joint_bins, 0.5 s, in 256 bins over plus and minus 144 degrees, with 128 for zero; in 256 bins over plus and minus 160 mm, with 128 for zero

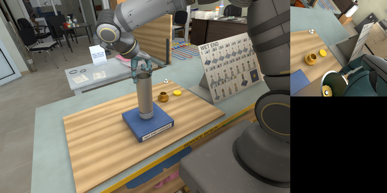R joints 0 25 42 92 -47 92 130, 446 133 1021, 0 1 -100, 18 -98 -1, 41, tips 11 3 104, 13 75 105, 6 37 53. Torso joints 540. Base. Camera -7 364 1273, 74 -38 -56, -50 -86 -7

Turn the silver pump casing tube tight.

141 107 127 147 143 85 73 146 129 127 128 128 129 128 128 127 134 128 128 128 128
